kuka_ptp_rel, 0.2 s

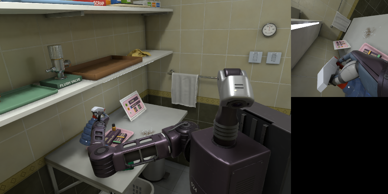R joints 83 2 97 97 23 5 10, 332 -662 1079, 32 -93 16, -84 -36 -41, 58, tips 20 8 107, 21 67 109, 8 90 104, -15 92 101, -17 40 87. Torso joints 641. Base. Camera 429 375 1564, -32 -87 -37, -93 36 -4

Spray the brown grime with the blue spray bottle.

PTP_REL {A1 -6.36, A2 -2.80, A3 -4.97, A4 -0.01, A5 -0.75, A6 -3.91, A7 -0.22}
GRIP(43.2)
